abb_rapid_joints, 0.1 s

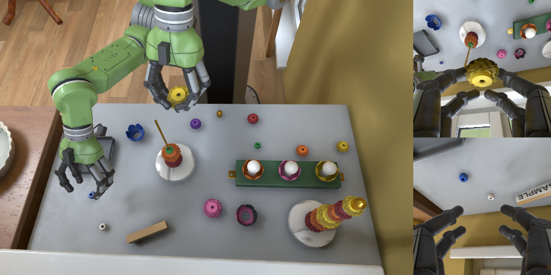R joints 35 -23 40 93 161 88 54, 478 -438 125, 54 -24 -80, 40 91 0, 56, tips 18 -36 147, 18 36 147, -18 36 146, -18 -36 146. L joints -53 -6 80 58 50 -148 -10, 403 -171 323, 31 -16 -94, 47 88 0, 40, tips 18 28 147, 18 -28 147, -18 -11 143, -18 11 143. Torso joints 737. Base. Camera 697 -135 753, -43 2 -90, 16 99 -5
T_ROB_R: MoveAbsJ [34.5,-23.5,40.4,92.8,161.0,87.6,53.8], vmax, fine, tool0;
T_ROB_R: g_MoveTo 56.3;
T_ROB_R: Set_thumb [18.4,-36.0,147.0];
T_ROB_R: Set_index [18.4,36.3,146.7];
T_ROB_R: Set_middle [-18.4,35.7,146.3];
T_ROB_R: Set_ring [-18.4,-35.7,146.3];
T_ROB_L: MoveAbsJ [-53.4,-5.8,79.6,57.8,50.3,-147.7,-9.9], vmax, fine, tool0;
T_ROB_L: g_MoveTo 40.3;
T_ROB_L: Set_thumb [18.2,27.9,146.9];
T_ROB_L: Set_index [18.4,-28.4,146.9];
T_ROB_L: Set_middle [-18.4,-10.9,142.7];
T_ROB_L: Set_ring [-18.4,11.5,142.5];
Set_torso [736.7];
Set_base [0.0,0.0,0.0];

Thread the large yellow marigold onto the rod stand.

T_ROB_R: MoveAbsJ [34.6,-23.5,40.4,92.8,161.1,87.7,53.7], vmax, fine, tool0;
T_ROB_R: g_MoveTo 56.4;
T_ROB_R: Set_thumb [18.4,-36.8,147.0];
T_ROB_R: Set_index [18.4,36.0,146.7];
T_ROB_R: Set_middle [-18.4,35.5,146.3];
T_ROB_R: Set_ring [-18.4,-35.5,146.3];
T_ROB_L: MoveAbsJ [-55.1,3.0,69.6,59.8,44.0,-139.0,-20.5], vmax, fine, tool0;
T_ROB_L: g_MoveTo 25.7;
T_ROB_L: Set_thumb [18.3,14.3,143.0];
T_ROB_L: Set_index [18.4,-9.6,142.0];
T_ROB_L: Set_middle [-18.4,-11.1,142.7];
T_ROB_L: Set_ring [-18.4,11.9,142.6];
Set_base [0.2,0.0,0.0];
